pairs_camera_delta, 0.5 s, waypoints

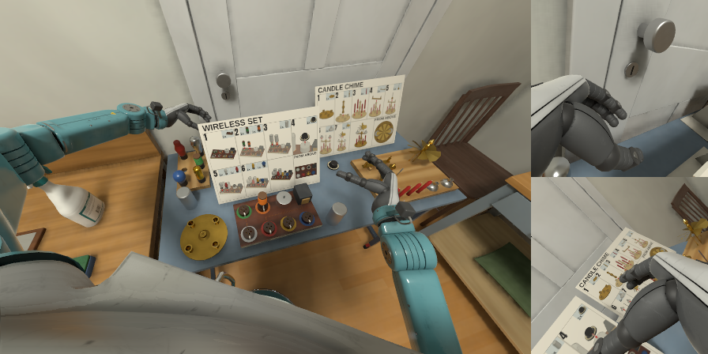R 239 -32 481, -59 -61 53, 81 -44 40, 96, tips 15 -12 123, 21 106 124, 4 106 125. L -221 -199 669, 82 32 47, 2 81 -58, 43, tips 15 -18 125, 21 -76 125, 4 -76 125. Base. Camera 626, 0 -60 -80

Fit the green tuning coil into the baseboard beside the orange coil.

R: position x=+0 y=+0 z=+0 | L: position x=-95 y=+31 z=-25 rotation rx=+0.4 ry=-2.3 rz=-8.6 grip=+1 thumb thumb_x=+0 thumb_y=+0 thumb_z=+0 index index_x=+0 index_y=+0 index_z=+0 middle middle_x=+1 middle_y=-1 middle_z=+0 | base forward=+0 left=+0 turn_left=+0.0
